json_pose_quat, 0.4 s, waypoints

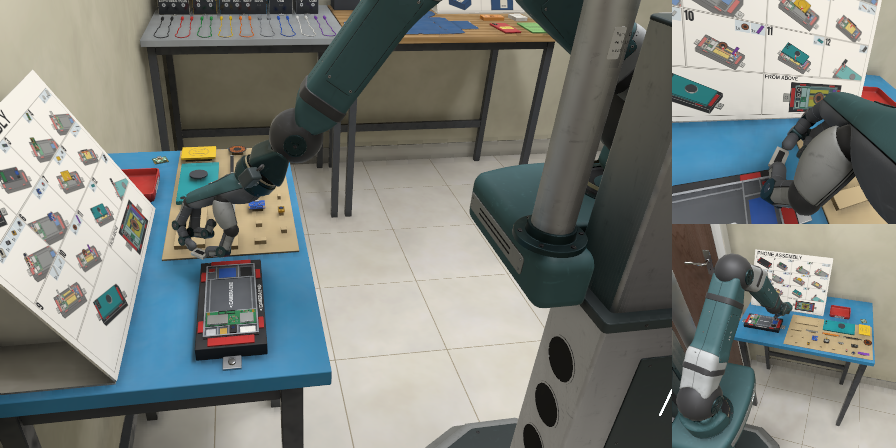R 121 620 42, -33 24 -91, 61 80 -1, 10, tips 18 29 107, 18 63 108, 7 44 69. Base. Camera -611 546 542, 84 -15 -53, -16 -99 3
{"arm": {"position": [0.121, 0.620, 0.042], "rotation": [0.200, -0.314, -0.926, -0.063], "gripper": 0.010, "thumb": [0.018, 0.029, 0.107], "index": [0.018, 0.063, 0.108], "middle": [0.007, 0.044, 0.069]}, "base": [0.000, 0.000, 0.000]}

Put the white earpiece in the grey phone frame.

{"arm": {"rotation": [0.199, -0.314, -0.926, -0.064], "gripper": 0.007, "thumb": [0.017, 0.030, 0.105], "index": [0.018, 0.061, 0.107]}, "base": [0.115, 0.012, 0.228]}
